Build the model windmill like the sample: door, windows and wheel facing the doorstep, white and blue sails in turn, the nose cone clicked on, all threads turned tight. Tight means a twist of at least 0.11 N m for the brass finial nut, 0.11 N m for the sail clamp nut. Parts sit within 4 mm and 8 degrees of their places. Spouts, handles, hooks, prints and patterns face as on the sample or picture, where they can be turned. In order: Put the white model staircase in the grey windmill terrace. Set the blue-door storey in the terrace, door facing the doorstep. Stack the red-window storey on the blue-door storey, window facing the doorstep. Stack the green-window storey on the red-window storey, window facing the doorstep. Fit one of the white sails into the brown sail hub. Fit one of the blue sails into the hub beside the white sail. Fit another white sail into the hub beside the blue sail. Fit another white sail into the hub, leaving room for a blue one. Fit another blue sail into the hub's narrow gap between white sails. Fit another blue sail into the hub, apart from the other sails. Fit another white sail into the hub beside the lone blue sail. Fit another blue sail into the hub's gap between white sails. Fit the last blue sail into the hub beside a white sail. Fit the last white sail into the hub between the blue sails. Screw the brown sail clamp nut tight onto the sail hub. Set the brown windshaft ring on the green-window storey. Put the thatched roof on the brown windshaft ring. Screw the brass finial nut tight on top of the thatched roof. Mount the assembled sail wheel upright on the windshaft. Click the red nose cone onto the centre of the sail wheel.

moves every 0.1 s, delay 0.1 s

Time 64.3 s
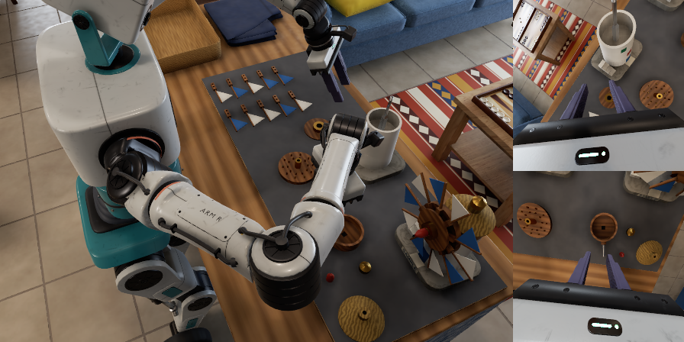C552 R539699373500600500539500408038e509621305 L557693468540591499459517410042e465617504

L473532534504518511500
L473532534504518511500
L474531534504517511500
L474531534504517510500
L474530534504518510500e495514508
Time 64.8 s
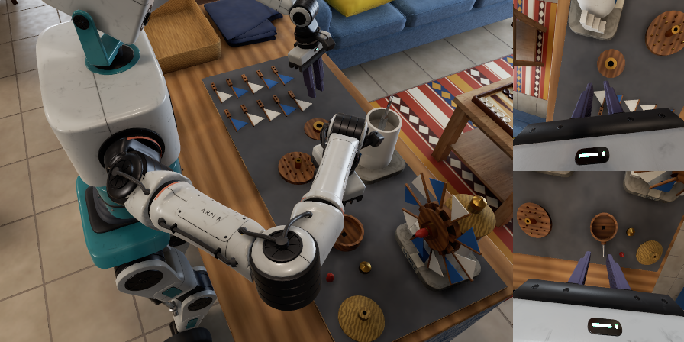C552 R539699373500600500539500408038e509621305 L542711487520598496428511431026e460628514

L474529533504518510500e497512505
L476527530504516509500e498513504
L483520523503512507500e499511502
L490512515502507504500e501505500
L495506507501503502500e500502500
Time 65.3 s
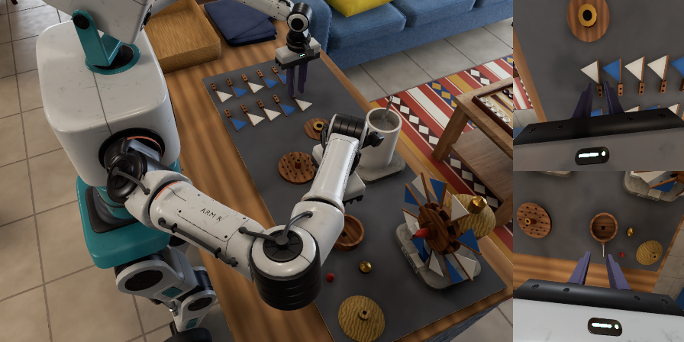C552 R539699373500600500539500408038e509620305 L529726504502600499410501457026e458635518

hold
L500500500
hold
hold
hold
L501505500501501500500
